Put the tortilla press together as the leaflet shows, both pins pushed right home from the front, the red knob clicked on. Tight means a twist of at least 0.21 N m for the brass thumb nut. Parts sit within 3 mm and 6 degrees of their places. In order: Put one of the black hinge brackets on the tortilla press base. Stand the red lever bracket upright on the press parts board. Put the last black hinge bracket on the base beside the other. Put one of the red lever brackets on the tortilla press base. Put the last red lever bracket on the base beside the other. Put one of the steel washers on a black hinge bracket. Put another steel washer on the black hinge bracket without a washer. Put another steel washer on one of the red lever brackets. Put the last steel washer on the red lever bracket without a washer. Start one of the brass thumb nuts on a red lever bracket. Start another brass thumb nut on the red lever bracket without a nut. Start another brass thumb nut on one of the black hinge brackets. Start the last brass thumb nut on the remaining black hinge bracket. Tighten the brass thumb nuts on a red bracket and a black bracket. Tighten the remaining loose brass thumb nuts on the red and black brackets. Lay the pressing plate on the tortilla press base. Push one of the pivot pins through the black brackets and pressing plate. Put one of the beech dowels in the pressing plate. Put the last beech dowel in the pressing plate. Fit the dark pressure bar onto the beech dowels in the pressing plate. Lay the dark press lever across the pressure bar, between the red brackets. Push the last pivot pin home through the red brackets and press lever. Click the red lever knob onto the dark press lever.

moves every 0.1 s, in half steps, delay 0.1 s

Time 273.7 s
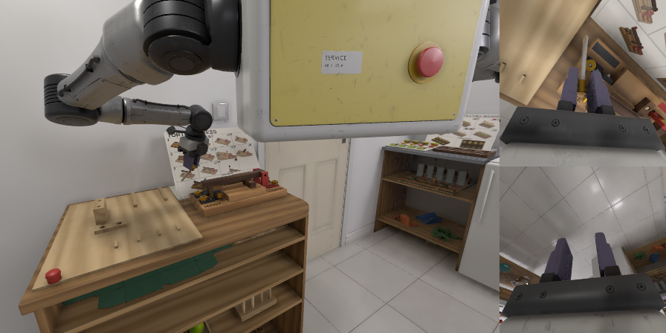C514 R612526460500600501490499599035e676478408 L448554451470593520554500584016e397498394

L615508513527526530500e591532589
L616508510526526528500
L615506508527526526500
L617508508527524524500
L616510506526522522500
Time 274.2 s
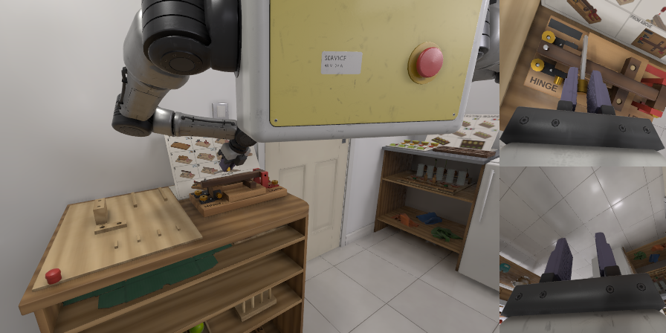C514 R612526460500600501490499599035e676478408 L480556454454573550573500568016e422507417

L618510505524522518500e622514553
L618512501524520516500e636480561
L616512500522518513500e648456560
L604514498514512509500e636466539
L587516492506506504500e610484517
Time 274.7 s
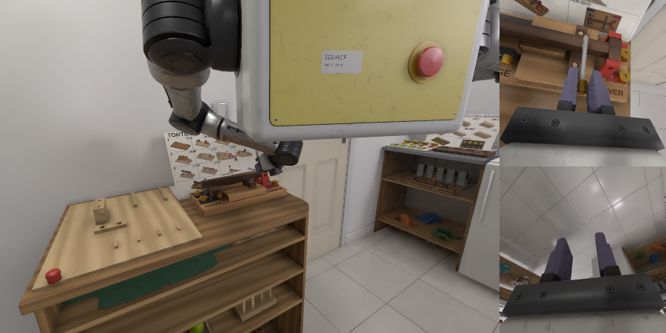C514 R612526460500600501490499599035e676478408 L512559456455550574585500553016e457506434

L561518487503502501500e575496505
L536514488e548502501
L516508492
hold
L500500500
